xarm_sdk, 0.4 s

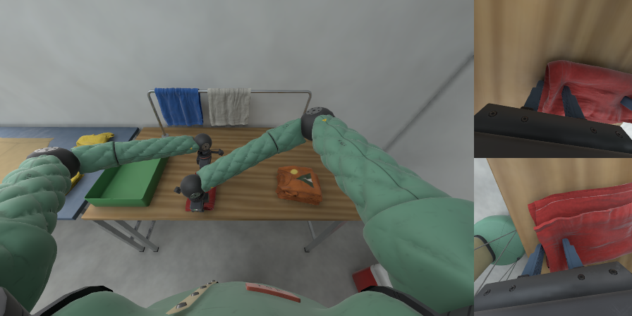R 502 169 20, 13 0 -99, 99 1 13, 37. L 698 167 20, -13 0 -99, -99 0 13, 37. Base. Head 0 46. Camera 144 3 729, 69 0 -73, 0 -100 0
right.set_servo_cartesian([502.0, 169.5, 20.2, 172.6, -0.1, 90.4])
right.set_gripper_position(289)
left.set_servo_cartesian([698.3, 167.5, 19.9, 172.7, 0.0, -89.8])
left.set_gripper_position(286)
base.move(0.0, 0.0, 0.0)
head.move(0.0, 46.0)

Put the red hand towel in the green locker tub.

right.set_servo_cartesian([505.0, 169.3, 16.8, 173.1, 0.0, 90.4])
right.set_gripper_position(248)
left.set_servo_cartesian([696.1, 167.5, 15.8, 173.2, -0.1, -89.4])
left.set_gripper_position(244)
